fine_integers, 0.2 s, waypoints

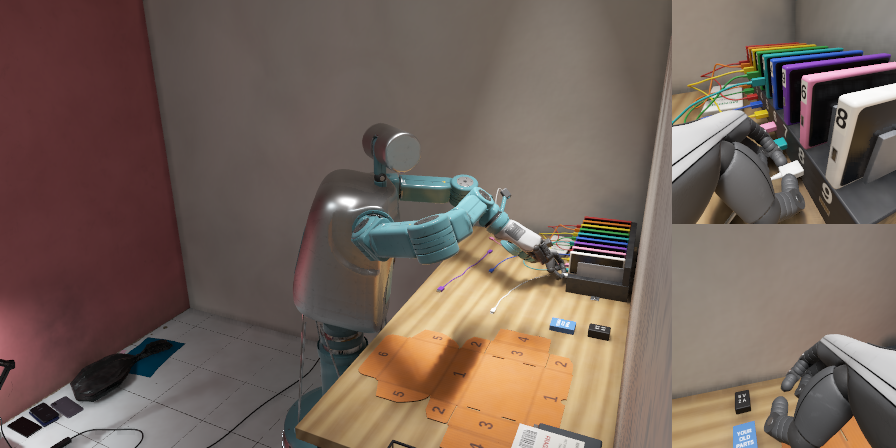R 548 -273 218, 54 31 -79, 49 -87 0, 3, tips 18 34 106, 18 60 108, 6 44 74. L 721 42 15, 57 -27 -78, -46 -89 -3, 4, tips 18 -33 107, 18 -59 108, 7 -45 63. Base. Camera 148 -1600 804, -9 94 -34, 100 8 -5
54833,-27297,21785,-27280,-7174,-9403,296,1779,3390,10612,1810,5989,10779,629,4383,7373,72083,4244,1483,27560,-6935,9868,436,1845,-3257,10734,1827,-5874,10797,666,-4511,6298,0,0,0

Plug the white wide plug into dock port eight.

54839,-27258,21777,-27282,-7172,-9397,329,1774,3393,10611,1853,6037,10756,661,4420,7258,72212,4208,1366,27495,-7047,9791,0,1745,-3257,10734,1827,-5974,10797,665,-4514,6288,-28,-1,2
